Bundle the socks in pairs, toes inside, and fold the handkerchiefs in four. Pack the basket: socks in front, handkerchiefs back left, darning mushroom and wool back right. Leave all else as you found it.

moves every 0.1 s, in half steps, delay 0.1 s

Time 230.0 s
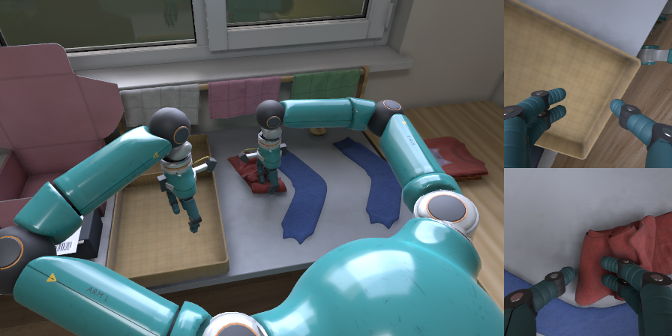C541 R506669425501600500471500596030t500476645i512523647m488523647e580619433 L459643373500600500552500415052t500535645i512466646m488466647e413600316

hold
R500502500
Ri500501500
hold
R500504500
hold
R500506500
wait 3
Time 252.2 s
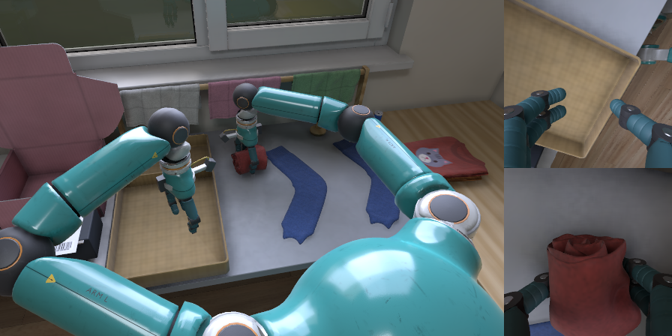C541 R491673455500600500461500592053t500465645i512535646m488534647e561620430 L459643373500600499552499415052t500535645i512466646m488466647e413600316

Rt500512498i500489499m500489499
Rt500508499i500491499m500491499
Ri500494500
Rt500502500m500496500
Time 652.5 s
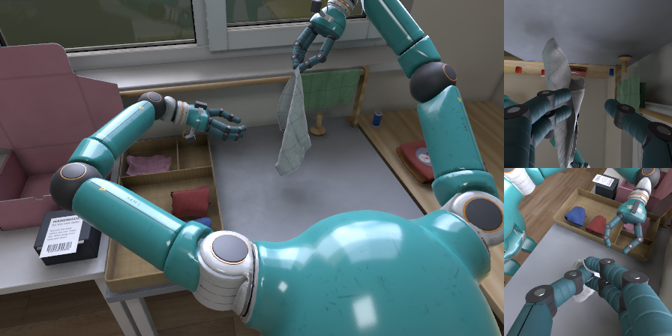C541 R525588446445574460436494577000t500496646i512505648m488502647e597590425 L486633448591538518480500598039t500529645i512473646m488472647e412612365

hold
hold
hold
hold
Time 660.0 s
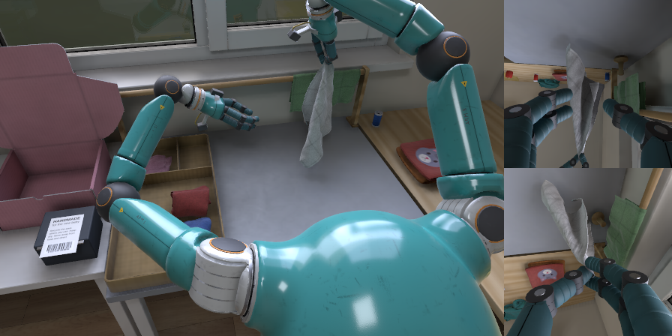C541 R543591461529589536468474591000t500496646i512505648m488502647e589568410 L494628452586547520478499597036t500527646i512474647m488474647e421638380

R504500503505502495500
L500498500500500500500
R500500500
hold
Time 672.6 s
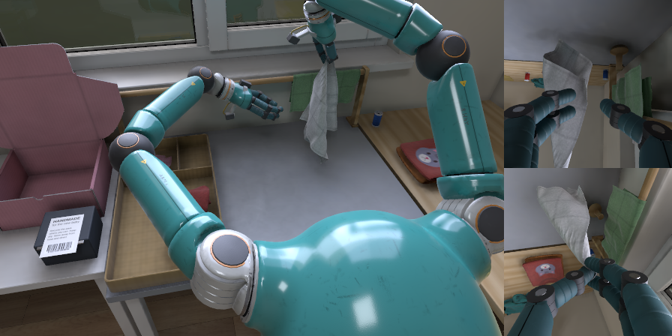C541 R544591462534586539468472591000t500498645i512504648m488504648e588567409 L513631468587547517480500598028t500523645i512478646m488478646e432612390

L526508500t500501500i500500501
L526506502t500501501i500500501
L526508502
L526508502e512496510
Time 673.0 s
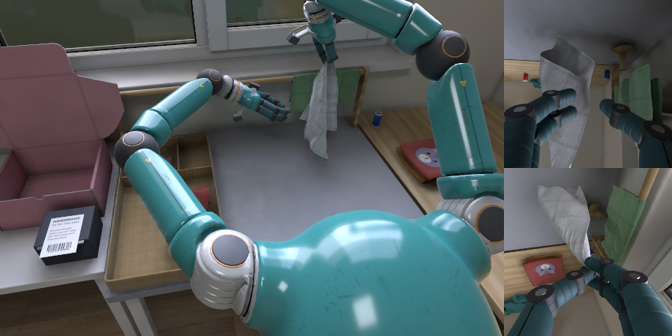C541 R544591462534586539468472591000t500498645i512504648m488504648e588567409 L519633468587547517480500598027t500523645i512478647m488479646e434613392

L526510502e512498510
L524510504e512502510
L524512504e512506510
L524512504e514504513
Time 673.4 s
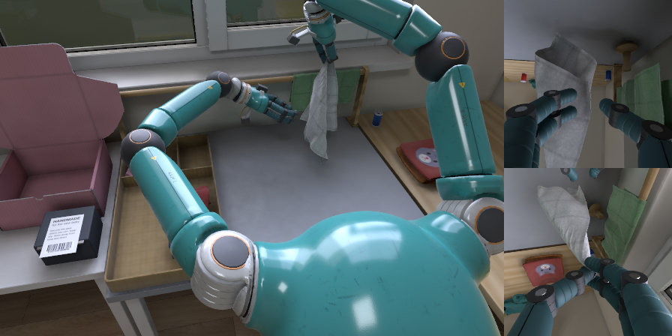C541 R544591462534586539468472591000t500498645i512504648m488504648e588568409 L525635469587547517480500598026t500522646i512479647m488479646e437613394

L524514504e514502511
L523514506
L521512506
L517514505
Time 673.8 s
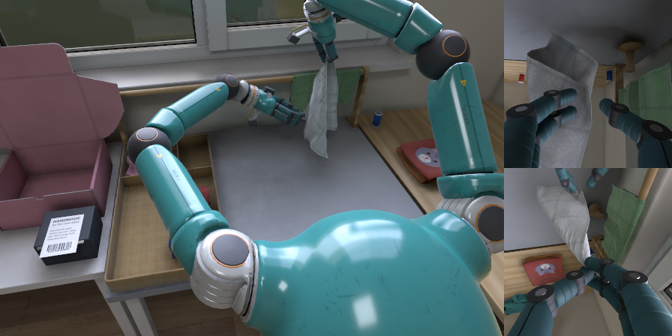C541 R544590462533586539468471590000t500498645i512504648m488504648e588567409 L530637470587547517481500598026t500522646i512479647m488479646e440613396

L513506504
L508504501
hold
hold
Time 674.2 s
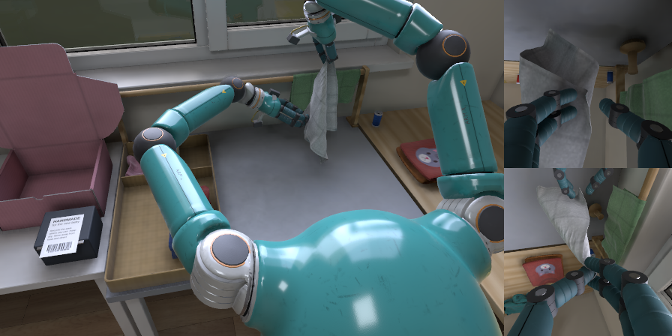C541 R544591462534586539468472591000t500498645i512504648m488504648e588567409 L533639471587547517480500598026t500522646i512479647m488479646e442614397

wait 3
L502500500t500498499i500501499
L504500501t500495499i500504499m500502500
Lt500496500i500503500m500503500
L504500499t500498500i500502500m500502500
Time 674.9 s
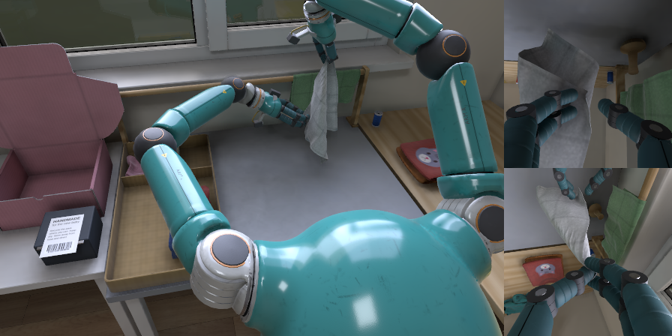C541 R544591462534586539468472591000t500498645i512504648m488504648e588567409 L533639470587547517480500598022t500520645i512481646m488480646e442615397

L504500499t500495499i500504499m500504499
L504500501t500496500i500505500m500504500
L504500501i500504500m500504500
L504502501t500499500i500501500m500501500
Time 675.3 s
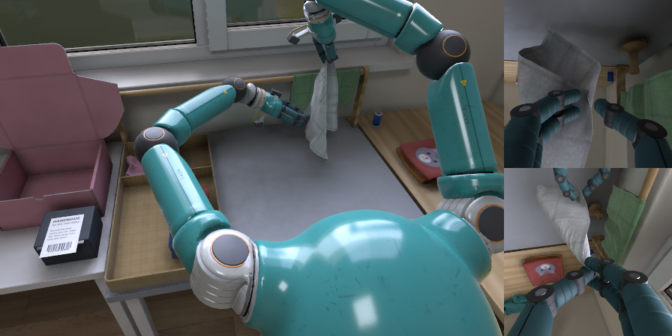C541 R544591462534586539468472591000t500498645i512504648m488504648e588567409 L534639470587547517480500598014t500515645i512485646m488484646e442614398

Lt500495498i500503499m500504499
Lt500499500i500501500m500501500
Lt500497499i500503499m500502499
Lt500502501i500499501m500499501
Lt500498500i500501500m500502500
Lt500495498i500503499m500504499
Lt500501500i500500501m500499500
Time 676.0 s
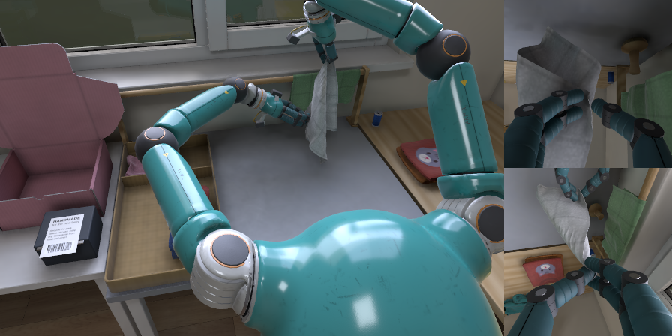C541 R544591462534586539468472591000t500498645i512504648m488504648e588567409 L535640471587547517480500598009t500513645i512487646m488486646e442615398

Lt500499500i500502500m500501500
Lt500497499i500504499m500503499
hold
Lt500495499m500504499
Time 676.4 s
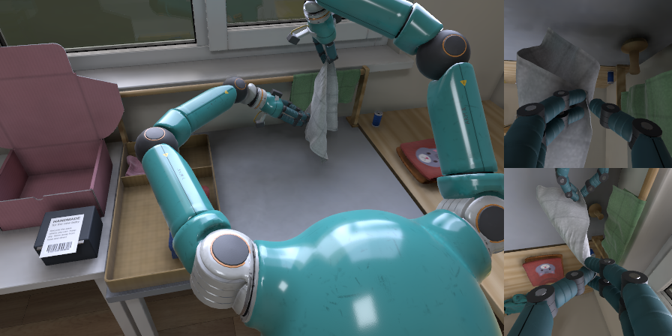C541 R544591462534586539468472591000t500498645i512504648m488504648e588567409 L535640470587547517480500598002t500509644i512490646m488489645e442615398

Lt500497499i500502499
Li500502500m500502500
Lt500498500i500502500m500502500
hold
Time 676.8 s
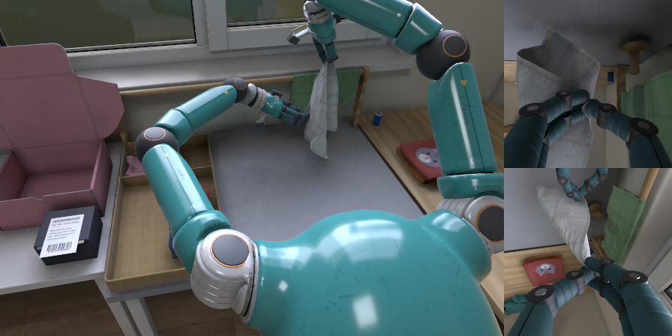C541 R544591462534586539468472591000t500498645i512504648m488504648e588567409 L535640471587547517480500598000t500506643i512493645m488492645e442615398

Li500502500
Lt500498499i500503499m500502499
Lt500497499m500503499
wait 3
Lt500494497i500506498m500506498
Lt500492496i500507497m500507497
hold
hold
Lm500506498
hold
R500500498500500502500 L498496498500500502500
R501500496497502504500 L493492495499500504500
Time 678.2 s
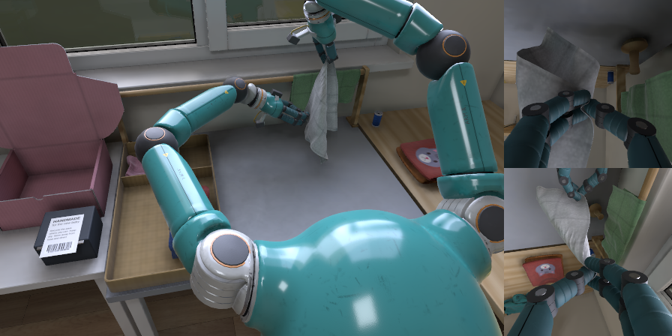C541 R544591462534586539468472591000t500498645i512504648m488504648e588567409 L535640471587547517480500598000t500504643i512495645m488494645e442615398

R501502494497502506500 L486486489499500506500
R501504494495500507500 L480480487498498510500
R501502492494500509500 L478478486498498512500
R502502490494502511500 L478476484500500512500
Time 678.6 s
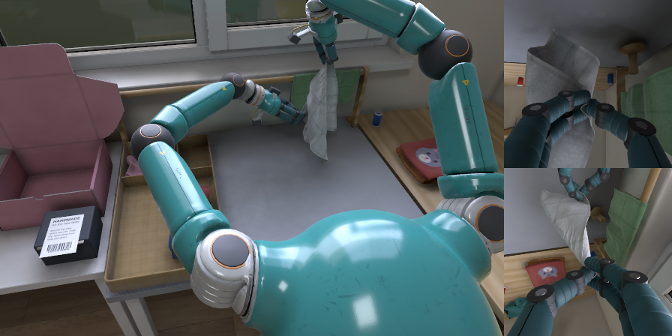C541 R544591460530588536470473591000t500498645i512504648m488504648e590567410 L532637469584551518480500598000t500504643i512495645m488494645e441611396

R502504490494502511500 L476478486500500512500
R501504492494502509500 L476478484498498512500
R501504492494502509500 L476478486498498512500
R502504490494502509500 L478476486498500512500i500506498
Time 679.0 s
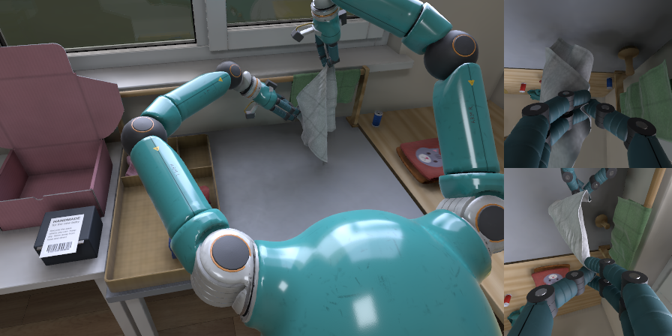C541 R545592458524592532473474593000t500499645i512504648m488504648e593568410 L527632465579559518479498598000t500504643i512495645m488494645e438604393

R502506490494500509500 L478478486498498510500
R500508490495500507500 L478478484500498512500
R498510488495500505500 L478478484500500512500m500506497
R498512486497500506500 L476476486498500512500
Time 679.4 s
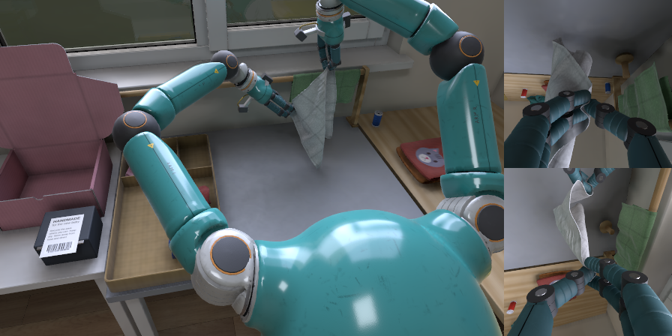C541 R545593456518594528475477594000t500499645i512504648m488504648e596569411 L521628462573565519478497597000t500504643i512495645m488494645e437598390

R500514486497500506500 L476478486498498512500
R500514488495502505500 L478478484498498512500
R498514488495502503500 L478478484498498512500
R498514486495500503500 L478478486498498512500
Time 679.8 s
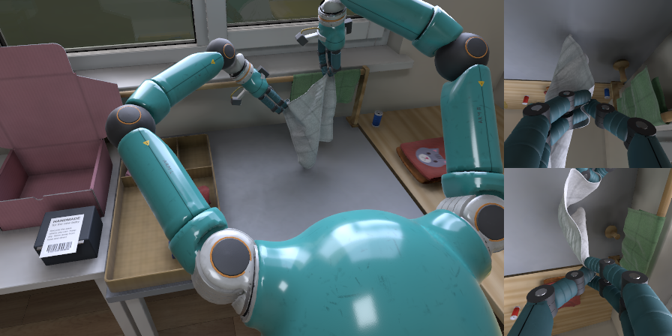C541 R544596453515596525477478595000t500499645i512504648m488504648e600570412 L516623459567572519477496597000t500504643i512495645m488494645e436593386

R500512486495500503500 L478478484498500512500
R500512488497500506500 L479480482500500512500
R498514488497500506500 L479482480500498512500
R498514486495500505500 L482486477497498516500
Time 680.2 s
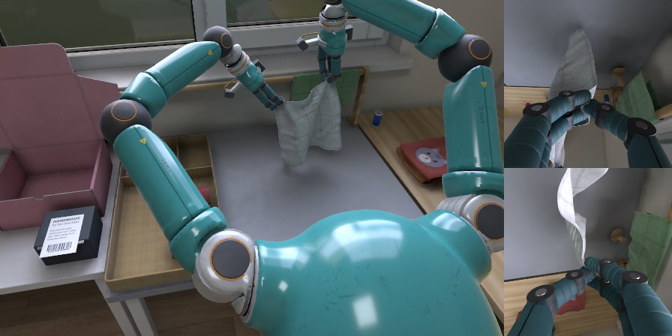C541 R544599450512597523477480595000t500499645i512504648m488504648e602571413 L511618455560578519477495597000t500504643i512496645m488494645e435589383

R498514486495500503500 L484490473497500520500
R500514488497500504500 L487494471496500522500
R498512486497500506500 L487494471497500520500
R498512486495500505500e513500496 L487494471497500520500
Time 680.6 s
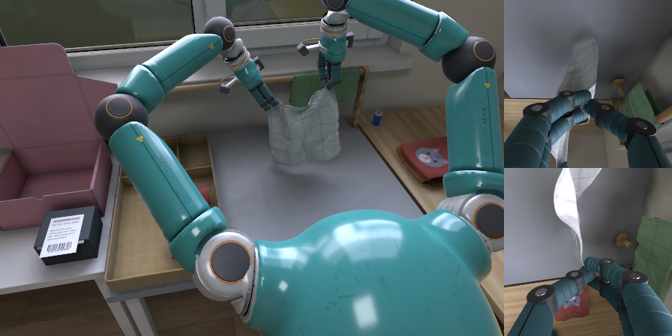C541 R544602447509598520478482596000t500499645i512504648m488504648e605572413 L507616450549585518477493597000t500504643i512496645m488494645e435584381

R498514488495500503500 L487494469497500520500e503492494
R498514486497500504500 L487494469497500520500e502498500
R500514486497502504500 L485494471497500520500e502500502
R500514488495502505500 L487494469496500522500e504500503
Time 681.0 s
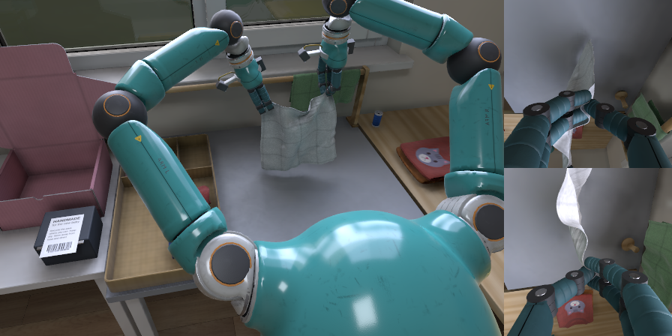C541 R543605444506598518479484596000t500498645i512504648m488504648e608572413 L504615443536592516478492597000t500504643i512496645m488494645e436582379

R498514488495500505500 L487494469496500522500e506498503
R498512486495500503500 L487494469497500520500
R500512486497500504500 L487494471497500520500
R500514486497500506500 L487496469497500520500t500493497
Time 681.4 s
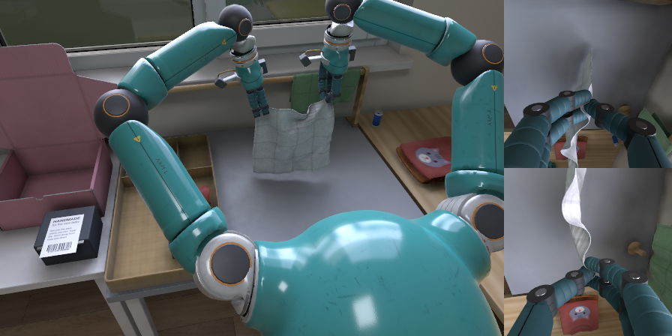C541 R543608441503599514480487597000t500498645i512504648m488503648e610574414 L500614436521597514479490597000t500504643i512496645m488494645e436581379

R498514488495500505500 L487496469495500519500
R498514488495500503500 L485494471495500519500
R498512488497500504500 L486496473497500520500t500493497
R500510490497500504500 L489496478497500516500i500506498
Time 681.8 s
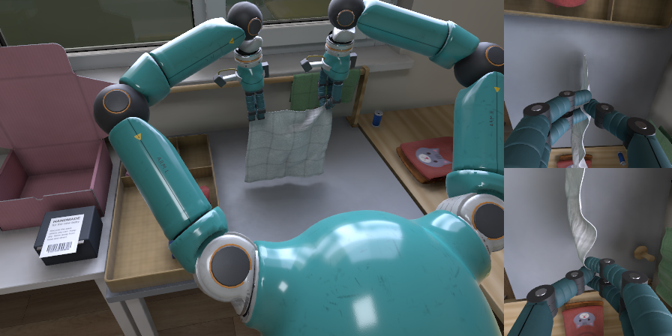C541 R543611438500599512480488597000t500498645i512504648m488503648e613575414 L497613430507599511480490598000t500504643i512496645m488494645e438578378

R501506492 L494498485498500512500
L497498493m500507497
L498500498t500493497i500506497
hold
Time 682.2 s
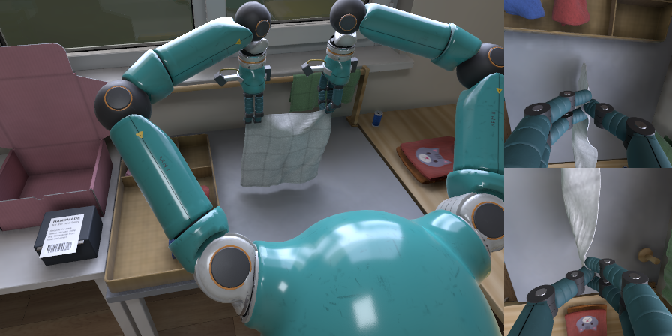C541 R543612436498599511480489597000t500498645i512504648m488503648e614576414 L495612426497599510481489598000t500503643i512496645m488494645e439576377

L500500500
Lm500508497
hold
hold
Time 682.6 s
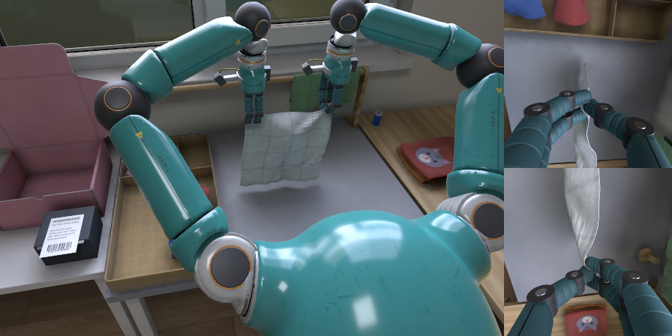C541 R543612436498599511480489597000t500498645i512504648m488503648e614576414 L495612426498599510481489598000t500503643i512496645m488493645e439576377

R500502500 Lt500492496
Li500507497
hold
hold
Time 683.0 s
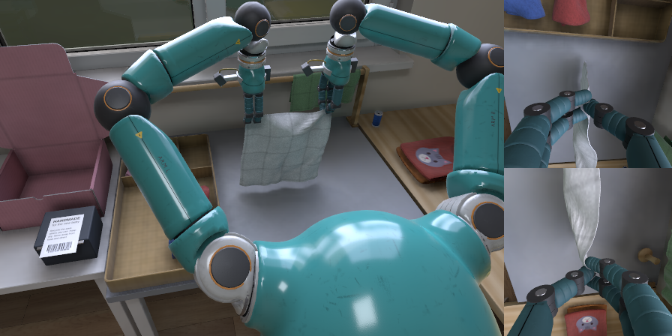C541 R543613436498599511480489597000t500498645i512504648m488503648e614576414 L495612426498599510481489598000t500503643i512496645m488494646e439576377

hold
hold
hold
hold
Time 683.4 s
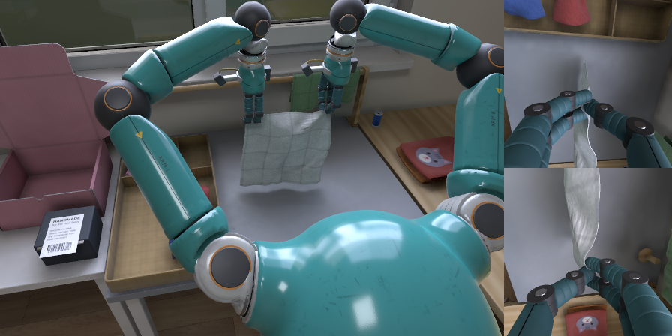C541 R543613436498599511480489597000t500498645i512504648m488503648e614576414 L495612426498599510481489598000t500503643i512496645m488494646e439576377

hold
hold
hold
hold
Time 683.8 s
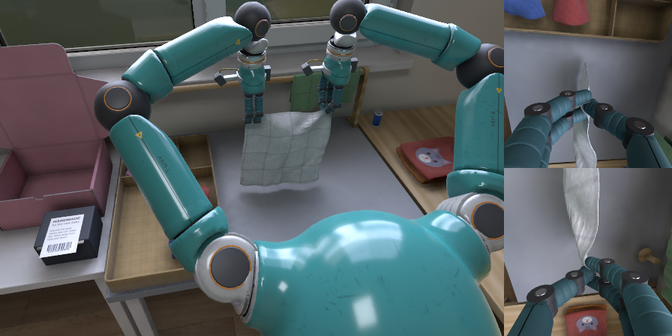C541 R543613436498599511480489597000t500498645i512504648m488503648e614576414 L495612426498599510481489598000t500503643i512496645m488494646e439576377

hold
hold
hold
hold
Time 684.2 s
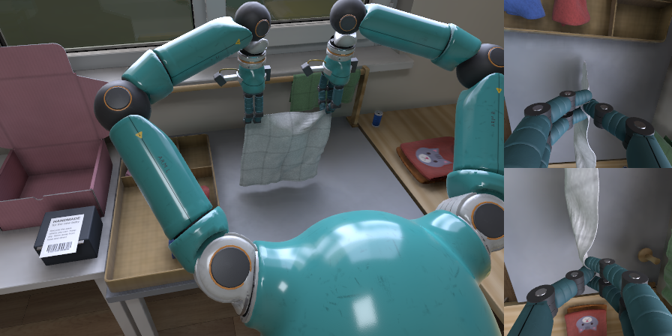C541 R543613436498599511480489597000t500498645i512504648m488503648e614576414 L495612426498599510481489598000t500503643i512496645m488494646e439576377

hold
hold
hold
hold
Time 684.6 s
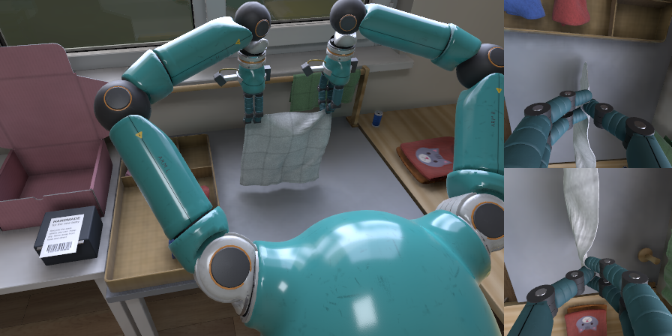C541 R543613436498599511480489597000t500498645i512504648m488503648e614576414 L495612426498599510481489598000t500503643i512496645m488494646e439576377

hold
hold
R500502500 L498504500
R502506500 L498506500
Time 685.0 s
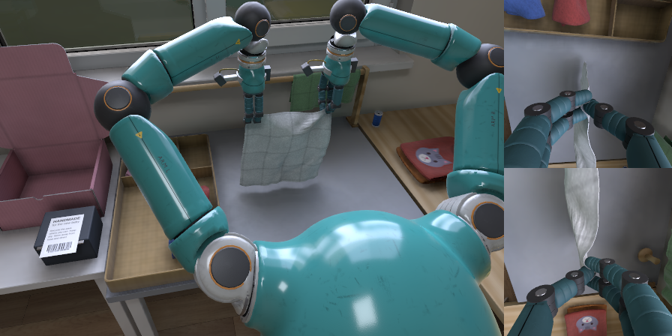C541 R543613436498599511480489597000t500499645i512504648m488503647e614576414 L495612426498599510481489598000t500503643i512496645m488494646e439576377

R504508501 L496506499
R506506501 L496506499
hold
hold
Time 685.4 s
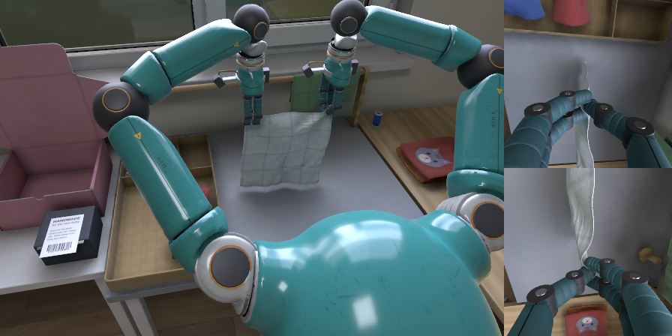C541 R544614436498599511480489597000t500499645i512504648m488503647e615576415 L494614426498599510481489598000t500503643i512496645m488494646e438577377

hold
hold
hold
hold
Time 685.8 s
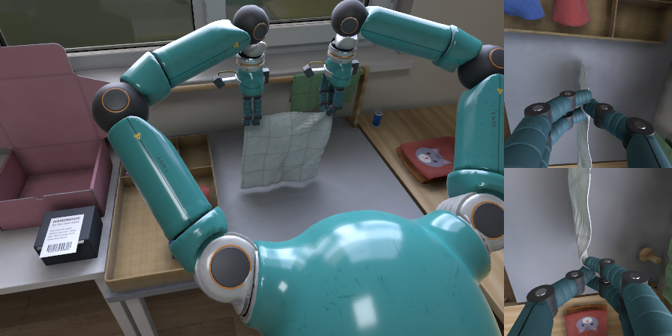C541 R544614436498599511480489597000t500499645i512504648m488503647e615577415 L494614426498599510481489598000t500503643i512496645m488494646e438577377

hold
hold
hold
hold
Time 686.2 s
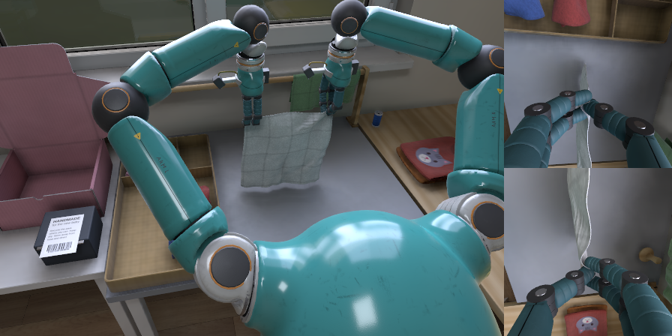C541 R544614436498599511480489597000t500499645i512504648m488503647e615577415 L494614426498599510481489598000t500503643i512496645m488494646e438577377

hold
hold
hold
hold
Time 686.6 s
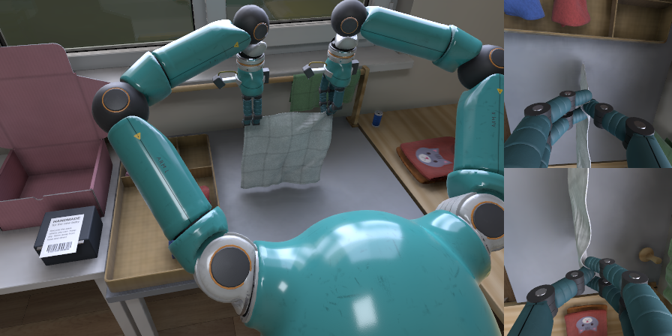C541 R544614436498599511480489597000t500499645i512504648m488503647e615577415 L494614426498599510481489598000t500503643i512496645m488494646e438577377

hold
hold
hold
hold
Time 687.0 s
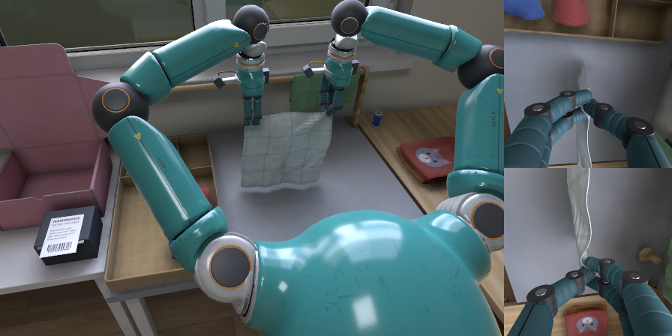C541 R544614436498599511480489597000t500499645i512504648m488503647e615577415 L494614426498599510481489598000t500503643i512496645m488494646e438577377

hold
hold
hold
hold
R501506504 L497506504
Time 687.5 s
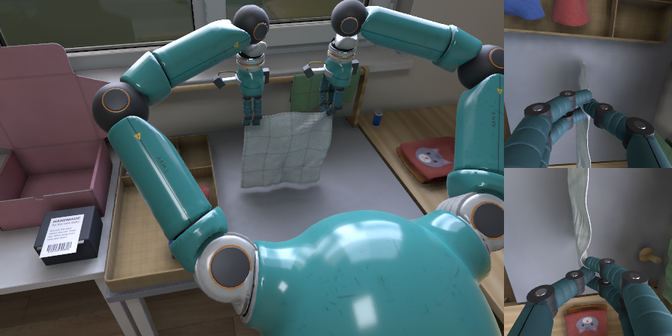C541 R544614436498599511480489597000t500499645i512504648m488503647e615577415 L494614426498599510481489598000t500503643i512496645m488494646e438577377

R501512508 L497512508
R500514514 L494514511
R499512518 L493514517
R496510522 L494510521
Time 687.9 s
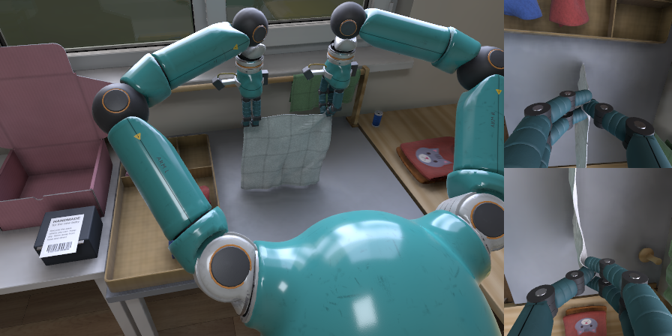C541 R544616438498599510480489597000t500499645i512504648m488503647e615578415 L493616428498599510481489598000t500503643i512496645m488494646e438578377

R496508524 L496506524
R496506524 L496504524
R496504524 L494506523
R496504524 L494506523
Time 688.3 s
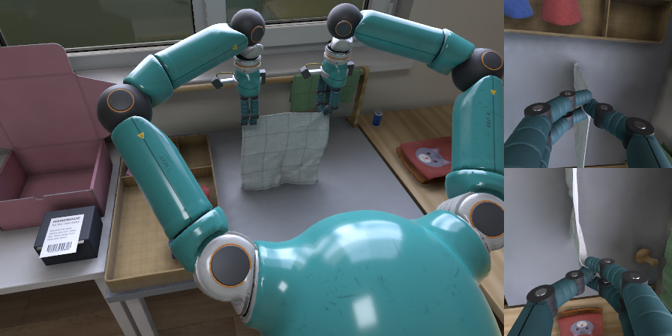C541 R543618443498599510480490598000t500499645i512504648m488503647e614579417 L492617433498599510481489598000t500503643i512496645m488494646e439579379

R496506524 L496506524
R496508524 L496506524
R496510522 L494508523
R496510522 L494512521
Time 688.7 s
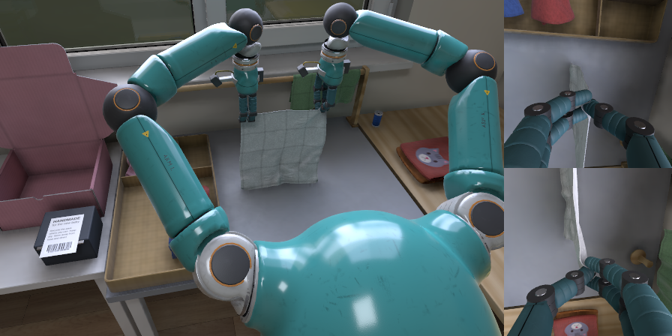C541 R542619448498599510480490598000t500499645i512504648m488502647e611581418 L491619438498599510481490598000t500503643i512496645m488494646e440580382

R496512522e493502503 L497514520e505500505
R495514519 L497514520
R495514517 L497512520
R497516520 L495514519
